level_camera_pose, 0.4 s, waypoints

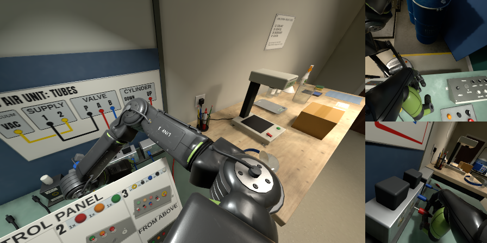R -265 537 333, -4 93 37, 78 -20 59, 2, tips 18 34 107, 19 57 108, 7 45 63, -10 43 56, -22 42 50. L -479 225 -128, -69 73 -1, -60 -56 57, 12, tips 18 -28 106, 17 -66 108, 7 -44 74, -10 -40 66, -21 -39 60. Base. Head -56 36. Camera 577, 0 59 81, 100 0 0
R434634333496593537578480559002t500500500i500500500m500500500r500500500l500500500 L380556218431573499440444557012t500500500i500500500m500500500r500500500l500500500 B500500500 E500500

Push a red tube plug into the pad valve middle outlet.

R433635335496593537578480559000t502521486i504481486r500499500 Lm500500499r500499500 E501500
